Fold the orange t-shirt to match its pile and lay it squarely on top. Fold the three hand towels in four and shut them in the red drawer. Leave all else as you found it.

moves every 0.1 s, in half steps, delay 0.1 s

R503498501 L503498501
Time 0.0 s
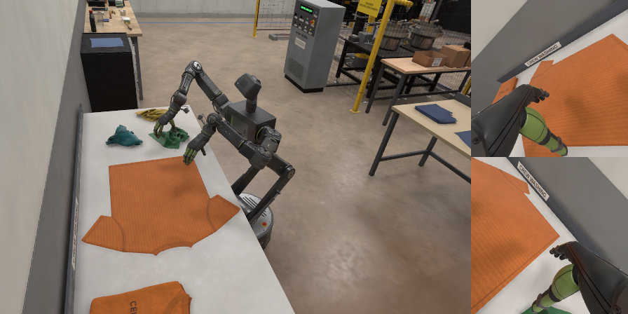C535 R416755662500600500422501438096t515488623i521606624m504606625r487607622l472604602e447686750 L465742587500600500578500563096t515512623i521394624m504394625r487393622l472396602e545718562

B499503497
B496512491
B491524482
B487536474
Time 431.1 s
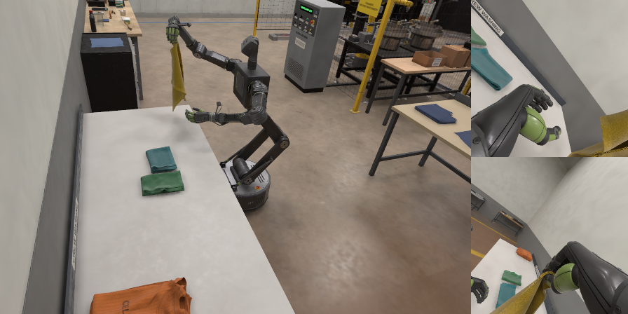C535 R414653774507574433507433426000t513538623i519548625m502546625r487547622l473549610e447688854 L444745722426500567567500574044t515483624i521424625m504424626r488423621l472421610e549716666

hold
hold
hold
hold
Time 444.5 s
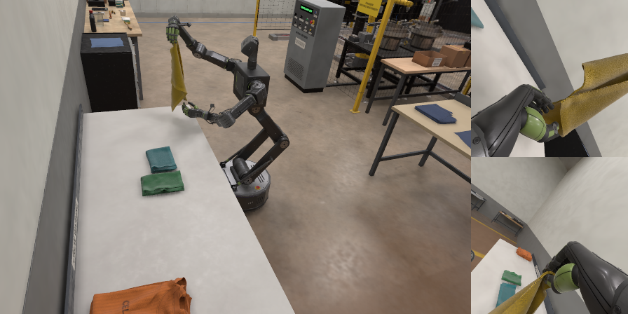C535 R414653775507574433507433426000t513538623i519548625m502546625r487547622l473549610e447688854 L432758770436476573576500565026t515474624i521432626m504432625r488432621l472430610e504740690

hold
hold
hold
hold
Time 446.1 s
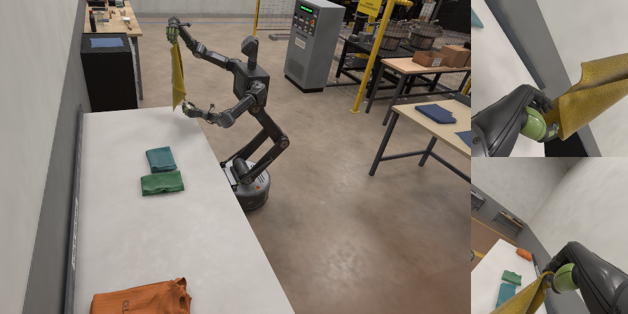C535 R414653775507574433507433426000t513538623i519548625m502546625r487547622l473549610e447688854 L432758770436476573576500565026t515474624i521432626m504432625r488432621l472430610e504740691

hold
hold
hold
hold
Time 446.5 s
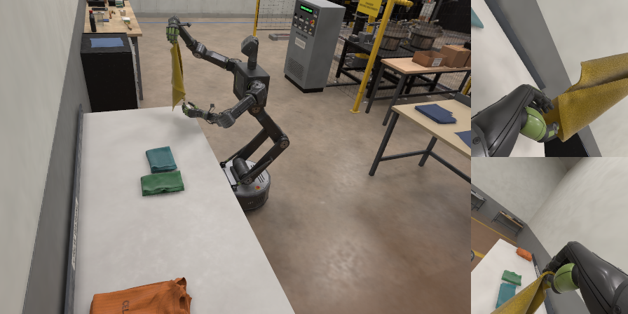C535 R414653775507574433507433426000t513538623i519548625m502546625r487547622l473549610e447688854 L432758770436476573576500565026t515474624i521432626m504432625r488432621l472430610e504740691

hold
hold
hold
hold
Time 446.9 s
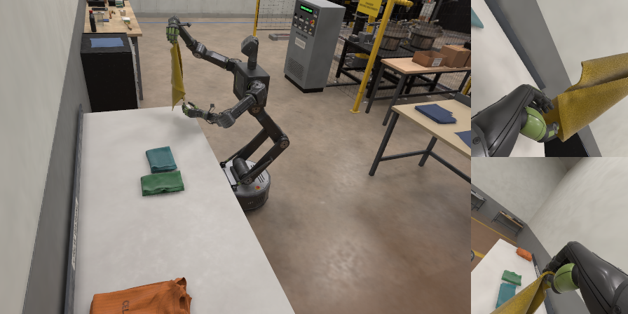C535 R414653775507574433507433426000t513538623i519548625m502546625r487547622l473549610e447688854 L432758770436476573576500565026t515474624i521432626m504432625r488432621l472430610e504740691

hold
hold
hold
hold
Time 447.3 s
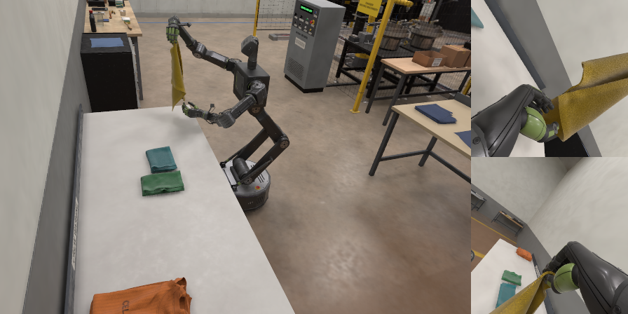C535 R414653775507574433507433426000t513538623i519548625m502546625r487547622l473549610e447688854 L432758770436476573576500565026t515474624i521432626m504432625r488432621l472430610e504740691

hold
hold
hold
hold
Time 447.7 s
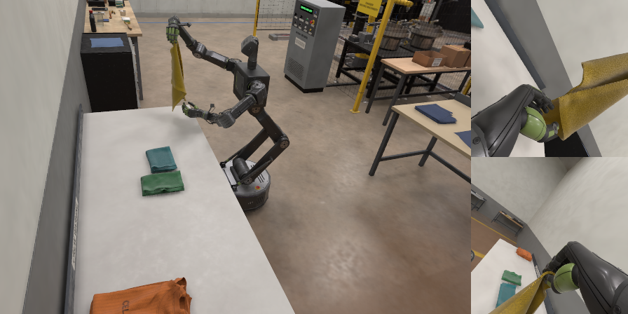C535 R414653775507574433507433426000t513538623i519548625m502546625r487547622l473549610e447688854 L432758770436476573576500565026t515474624i521432626m504432625r488432621l472430610e504740691

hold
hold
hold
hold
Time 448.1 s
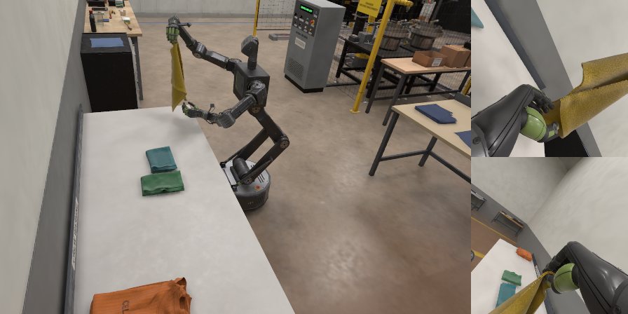C535 R414653775507574433507433426000t513538623i519548625m502546625r487547622l473549610e447688854 L432758770436476573576500565026t515474624i521432626m504432625r488432621l472430610e504740691

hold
L500494500
L500490500
L500484500
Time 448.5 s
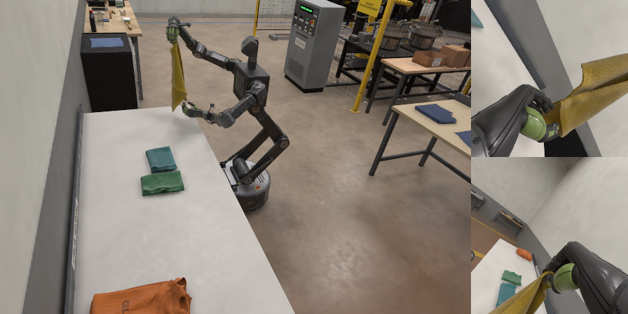C535 R414653775507574433507433426000t513538623i519548625m502546625r487547622l473549610e447688854 L432757770436476573576500565026t515474624i521432626m504432625r488432621l472430610e504740690

L500478500
L500476500
L502476499e495482498
L502476499
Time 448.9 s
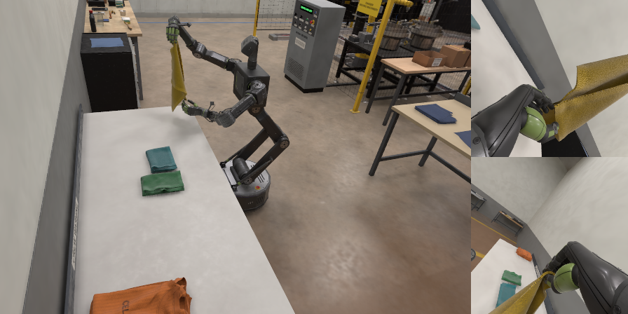C535 R414653775507574433507433426000t513538623i519548625m502546625r487547622l473549610e447688854 L431753770436476573576500565026t515474624i521432626m504432625r488432621l472430610e504738690

L503476501
L505478502
L505478502
L505480502
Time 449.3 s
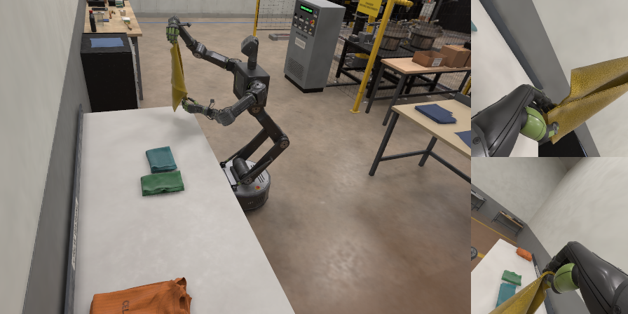C535 R414653775507574433507433426000t513538623i519548625m502546625r487547622l473549610e447688854 L432749770436476573576500565026t515474624i521432626m504432625r488432621l472430610e504735689

L505486502
L504492500
hold
hold
